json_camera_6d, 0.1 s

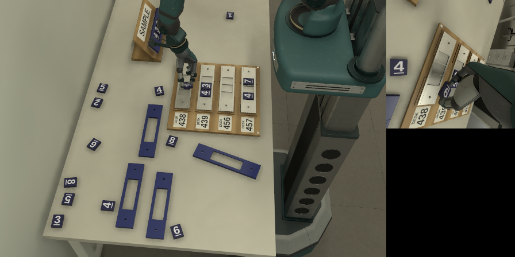R -21 -165 1505, 0 97 23, 62 -18 76, 23, tips 15 20 124, 15 70 125, 6 45 63. Base. Camera 1989, 0 -58 -81
{"arm": {"position": [-0.021, -0.165, 1.505], "rotation": [-0.781, -0.143, 0.608, 0.624, -0.182, 0.760], "gripper": 0.023, "thumb": [0.015, 0.020, 0.124], "index": [0.015, 0.070, 0.125], "middle": [0.006, 0.045, 0.063]}, "base": [0.000, 0.000, 0.000]}

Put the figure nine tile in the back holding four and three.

{"arm": {"position": [0.008, -0.184, 1.524], "rotation": [-0.479, -0.291, 0.828, 0.876, -0.095, 0.473], "gripper": 0.007, "thumb": [0.015, 0.027, 0.123], "index": [0.016, 0.063, 0.125], "middle": [0.006, 0.045, 0.064]}, "base": [0.000, 0.000, 0.000]}
